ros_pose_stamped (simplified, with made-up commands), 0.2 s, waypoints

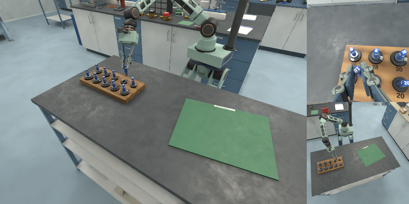R 636 -182 160, 52 28 -81, 47 -88 0, 15. Base. Camera 1169 498 617, -57 -50 -65, -66 75 -1
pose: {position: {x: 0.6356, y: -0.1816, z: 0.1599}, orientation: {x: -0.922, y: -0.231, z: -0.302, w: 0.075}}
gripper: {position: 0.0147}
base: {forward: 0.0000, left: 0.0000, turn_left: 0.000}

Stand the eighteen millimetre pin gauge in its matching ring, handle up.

pose: {position: {x: 0.6340, y: -0.2129, z: 0.1389}, orientation: {x: -0.923, y: -0.231, z: -0.299, w: 0.071}}
gripper: {position: 0.0003}
